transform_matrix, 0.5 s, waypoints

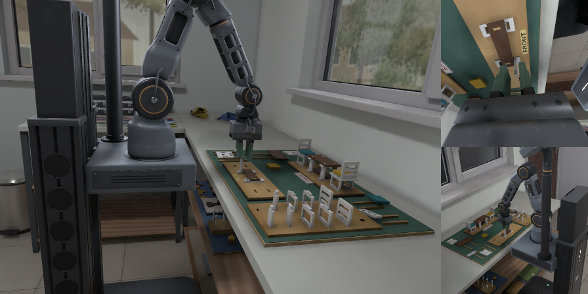R 353 20 98, 0 0 -100, -100 1 0, 19. Base. Camera 49 -905 372, 23 94 -26, 97 -22 6
matrix: -0.007 -1.000 0.003 0.353 -1.000 0.007 -0.001 0.020 0.001 -0.003 -1.000 0.098; gripper: 0.019
base: 0.000 0.000 0.000

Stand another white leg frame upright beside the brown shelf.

matrix: -0.001 -1.000 -0.004 0.365 -1.000 0.001 -0.006 -0.169 0.006 0.004 -1.000 0.102
